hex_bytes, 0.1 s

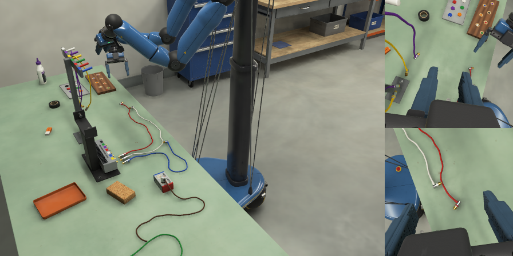R -434 871 1907, 16 82 -55, -96 0 -29, 94. L -450 643 1694, -45 74 50, 74 1 67, 32. Base. Camera 1056, -1 54 84, 100 2 0

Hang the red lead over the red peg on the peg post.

8008008008008008000076F485784F7F17EE80DA9F800800800
